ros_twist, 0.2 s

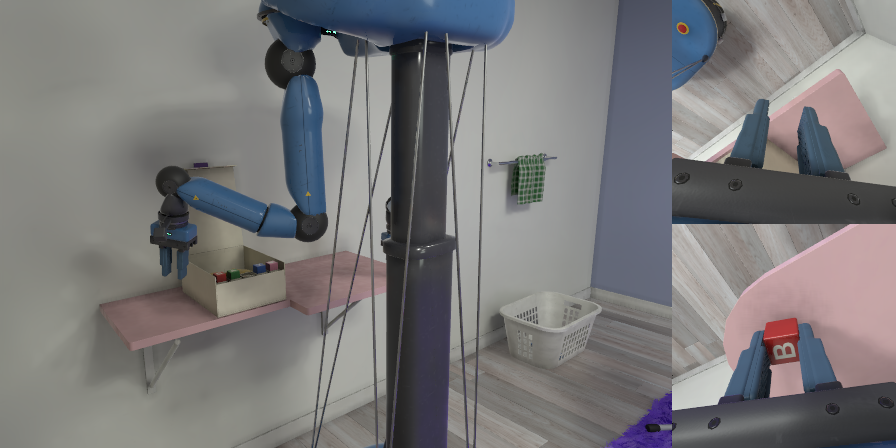R 331 -369 46, 5 -2 -100, 32 95 0, 29. L 264 456 211, 19 0 -98, 75 64 15, 30. Base. Camera -844 839 556, 76 -61 -21, -63 -78 -1

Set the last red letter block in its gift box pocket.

right_twist: {linear: {x: -0.003, y: 0.000, z: 0.057}, angular: {x: 0.00, y: 0.00, z: 0.00}}
right_gripper: {position: 0.019}
left_twist: {linear: {x: 0.000, y: 0.000, z: 0.000}, angular: {x: 0.00, y: 0.00, z: 0.00}}
left_gripper: {position: 0.030}
cmd_vel: {linear: {x: 0.000, y: 0.000}, angular: {z: 0.00}}
